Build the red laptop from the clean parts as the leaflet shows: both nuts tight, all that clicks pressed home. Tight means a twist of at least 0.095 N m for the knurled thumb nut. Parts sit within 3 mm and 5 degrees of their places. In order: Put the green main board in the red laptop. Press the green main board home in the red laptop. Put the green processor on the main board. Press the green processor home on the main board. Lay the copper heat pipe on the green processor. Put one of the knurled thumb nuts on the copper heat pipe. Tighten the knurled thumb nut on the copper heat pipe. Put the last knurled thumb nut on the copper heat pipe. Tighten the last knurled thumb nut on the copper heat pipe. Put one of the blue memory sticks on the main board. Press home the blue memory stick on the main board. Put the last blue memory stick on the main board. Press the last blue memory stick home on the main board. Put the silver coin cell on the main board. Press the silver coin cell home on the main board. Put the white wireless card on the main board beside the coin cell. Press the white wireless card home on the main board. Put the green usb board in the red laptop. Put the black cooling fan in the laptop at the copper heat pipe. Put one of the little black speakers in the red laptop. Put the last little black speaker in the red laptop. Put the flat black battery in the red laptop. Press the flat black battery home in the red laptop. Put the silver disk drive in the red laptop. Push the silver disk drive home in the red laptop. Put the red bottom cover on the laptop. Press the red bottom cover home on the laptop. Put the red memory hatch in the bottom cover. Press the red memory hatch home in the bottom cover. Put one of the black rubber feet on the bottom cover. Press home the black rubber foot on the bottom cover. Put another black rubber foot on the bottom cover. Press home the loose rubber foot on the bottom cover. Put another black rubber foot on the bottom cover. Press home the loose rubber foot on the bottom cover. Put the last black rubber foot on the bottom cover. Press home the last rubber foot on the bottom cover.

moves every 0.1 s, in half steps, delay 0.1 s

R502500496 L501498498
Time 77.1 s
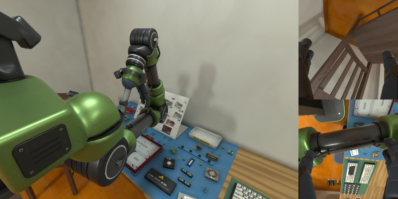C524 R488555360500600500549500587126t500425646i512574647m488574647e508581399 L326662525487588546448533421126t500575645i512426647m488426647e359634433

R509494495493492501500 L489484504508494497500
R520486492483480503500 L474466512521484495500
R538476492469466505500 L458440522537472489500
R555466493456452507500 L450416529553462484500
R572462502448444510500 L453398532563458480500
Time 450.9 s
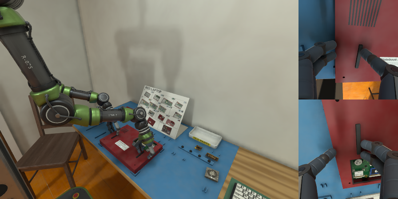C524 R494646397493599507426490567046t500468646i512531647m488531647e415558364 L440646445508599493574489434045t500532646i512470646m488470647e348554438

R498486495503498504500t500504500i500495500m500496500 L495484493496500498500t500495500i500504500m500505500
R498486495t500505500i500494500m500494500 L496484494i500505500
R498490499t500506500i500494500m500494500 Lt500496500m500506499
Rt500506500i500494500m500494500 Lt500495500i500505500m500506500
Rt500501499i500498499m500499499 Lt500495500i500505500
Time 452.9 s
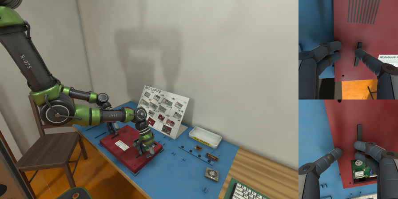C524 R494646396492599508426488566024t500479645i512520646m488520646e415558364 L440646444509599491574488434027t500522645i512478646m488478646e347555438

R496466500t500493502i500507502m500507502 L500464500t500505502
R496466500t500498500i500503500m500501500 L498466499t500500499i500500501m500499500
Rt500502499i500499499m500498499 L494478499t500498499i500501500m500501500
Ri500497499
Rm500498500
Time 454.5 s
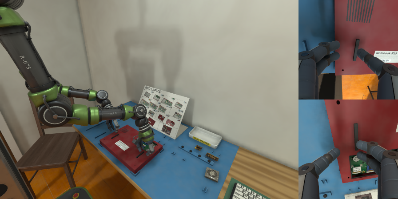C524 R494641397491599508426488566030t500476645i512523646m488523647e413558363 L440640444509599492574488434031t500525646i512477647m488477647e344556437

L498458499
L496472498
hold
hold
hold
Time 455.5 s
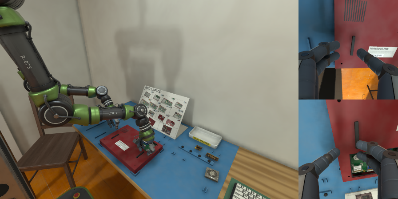C524 R496640397492599508426488566030t500476645i512523646m488523647e418558364 L443633445509599492574488434031t500525646i512477647m488477647e346556438

B536476501
B543472501
B549468501
B552466501
B554465501
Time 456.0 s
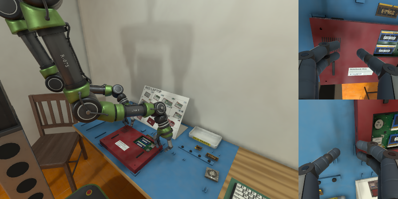C524 R529641407491599508426488566030t500476645i512523646m488523647e445558371 L475634454509599492574488434031t500525646i512477647m488477647e374556445

B555465501
B554465501
B550466501
B546470500
B540474500
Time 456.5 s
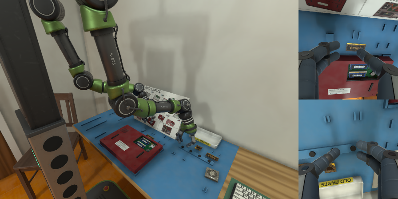C524 R561642415491599508426488566030t500476645i512523646m488523647e478558380 L507634463509599492574488434031t500525646i512477647m488477647e406556454

B533479501
B525484501
B516490500
hold
hold
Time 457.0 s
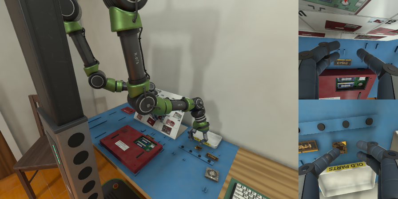C524 R572642419491599508426488566030t500476645i512523646m488523647e491558384 L518634466509599492575488434031t500525646i512477647m488477647e419556457

hold
hold
hold
hold
hold
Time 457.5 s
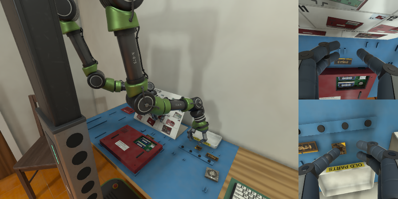C524 R571641418491599508426488566030t500476645i512523646m488523647e491558384 L517633466509599492575488434031t500525646i512477647m488477647e419556458

hold
hold
hold
R496496500 L496496500
Re500510500 Le500510500
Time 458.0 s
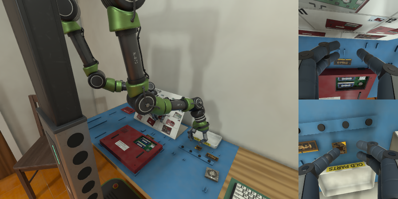C524 R571641418491599508426488566030t500476645i512523646m488523647e491558384 L517633465509599492575488434031t500525646i512477647m488477647e419556457

Re496522498 Le498522499
R500498500e495532497 L500500500e494532499
R498498499e495534497 Le494534499
Re496528498
hold
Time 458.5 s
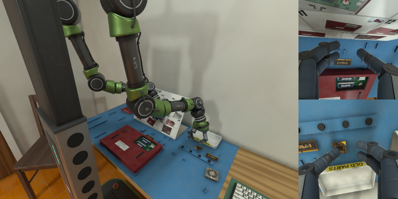C524 R571641419491599508426488566030t500476645i512523646m488523647e490563383 L517633466509599492575488434031t500525646i512477647m488477647e418562457

hold
hold
hold
R495496479 L483506485500502500500t500505500i500495500m500495500
R489492454498504499500 L468512466503506499500t500513500i500487500m500487500
R479486421497516496500 L444524441504510497500t500521500i500479500m500479500
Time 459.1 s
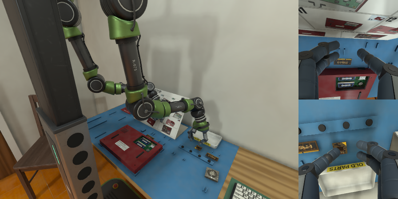C524 R571641415491599508426488567030t500476645i512523646m488523647e488564382 L514635463509599492573488433046t500533646i512469647m488469647e416563456

R474480395496530496500 L425530425505514498500t500520500i500480500m500480500
R467478377492542494500 L401536433505514498500t500513500
R467476368490550493500 L386534455507510499500
R466476365488554492500 L382528500504498500500
R467476368487552494500 L382520540504486500500
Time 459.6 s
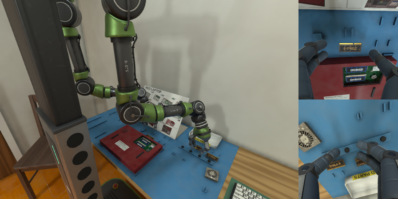C524 R565637392497600505447494584030t500476645i512523646m488523647e477565376 L497641453509599496569491428079t500549646i512453647m488453647e398565451

R468478375489546495500 L387512571504476500500
R472480386490536497500 L390508586505470498500
R477484411494524499500 L393508590505464498500
R484488437 L394508593507460499500
R491494464 L396510594507458499500
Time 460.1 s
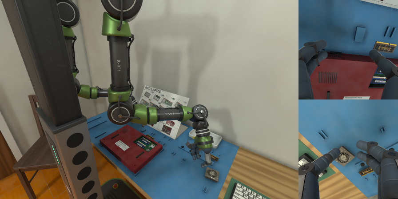C524 R560633370500600501468499595030t500476645i512523646m488523647e470564376 L474643470511599500582491444079t500549646i512452647m488452647e381563442

L397512596507462499500
R498498495 L397514596509482500500
L397514596510508503500
L397514596511532505500
L396514598513550506500
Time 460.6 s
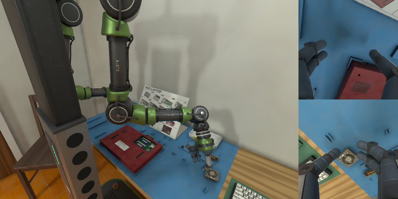C524 R560633368500600500469500595030t500476645i512523646m488523647e470564376 L451646491510599507585495447080t500549646i512452647m488452647e382562431

L396512598513562509500
L398512599513572509500
L404510600513578511500
L416508602512582512500
L446504600511584514500
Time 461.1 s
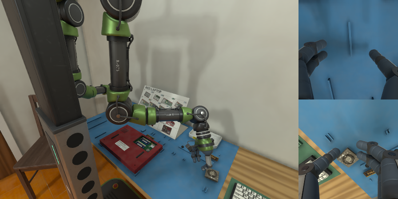C524 R560633368500600500469500595030t500476645i512523646m488523647e470564376 L434648509510599511553504415080t500549646i512452647m488452647e394564440

L476502598510584516500
L509498589508584515500
L530496579505584516500
L546492570504584515500
L553488564499584515500
